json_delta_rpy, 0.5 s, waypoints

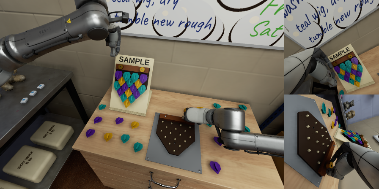R 587 -197 50, 56 -11 -82, 20 98 0, 9, tips 16 33 134, 16 70 136, 7 48 68, -11 46 60. L 654 162 362, 0 0 -100, -100 0 0, 5, tips 17 -35 122, 19 -66 124, 7 -47 80, -11 -44 71. Base. Camera 137 7 636, 72 7 -69, 9 -100 0

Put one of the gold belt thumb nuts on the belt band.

{"right": {"position": {"x": 2.0, "y": 0.2, "z": -2.0}, "rotation": {"roll": 0.0, "pitch": 0.2, "yaw": 0.0}, "grip": 0.00, "thumb": {"thumb_x": 1.0, "thumb_y": 9.9, "thumb_z": -3.0}, "index": {"index_x": 1.0, "index_y": -11.0, "index_z": -3.0}, "middle": {"middle_x": -0.1, "middle_y": 0.2, "middle_z": 0.7}, "ring": {"ring_x": 0.0, "ring_y": 0.2, "ring_z": 0.7}}, "left": {"position": {"x": -0.3, "y": -0.6, "z": 0.3}, "rotation": {"roll": 0.0, "pitch": -0.1, "yaw": 0.0}, "grip": 0.04, "thumb": {"thumb_x": -0.2, "thumb_y": 0.5, "thumb_z": 0.0}, "index": {"index_x": -0.8, "index_y": -0.6, "index_z": -0.2}, "middle": {"middle_x": -0.2, "middle_y": 0.1, "middle_z": 0.1}, "ring": {"ring_x": 0.0, "ring_y": 0.0, "ring_z": -0.5}}, "base": {"forward": 0.2, "left": -0.2, "turn_left": 0.0}}
